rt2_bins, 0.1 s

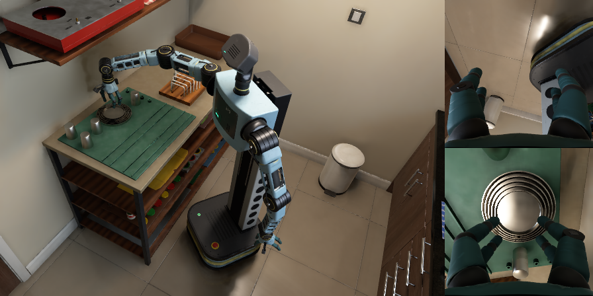R 490 -569 950, 0 0 -100, 39 -92 0, 59, tips 18 -38 131, 19 37 132, -19 38 131, -19 -38 131. L -63 328 481, -31 -5 -95, 70 -68 -19, 112, tips 19 66 131, 19 -66 131, -19 -66 131, -19 66 131. Base. Camera 705 936 2128, -38 -59 -72, -89 45 10

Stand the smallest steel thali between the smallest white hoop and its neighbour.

0 129 128 116 128 128 128 120 128 128 128 128 128 128 128 128 128 128 128 128 128 128 128 128 128 128 0 128 128 128 128 128 128 128 128 128 128 128 128 128 128 128
